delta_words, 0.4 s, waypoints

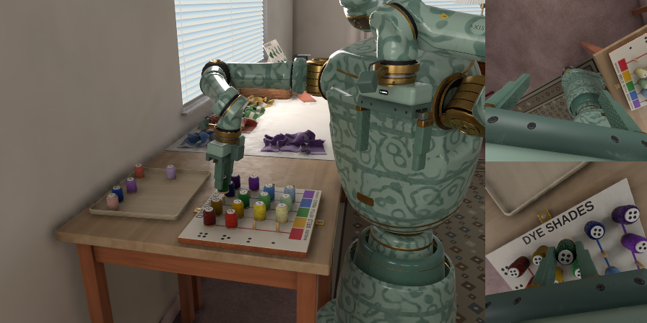R -66 441 1049, -13 99 7, 50 0 86, 30. L 240 248 696, 0 100 0, -51 0 86, 110. Base. Camera 524, -1 35 94, 100 3 0

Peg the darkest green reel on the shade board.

R down 13 tipaway 0 close 5 L right 0 B500500500
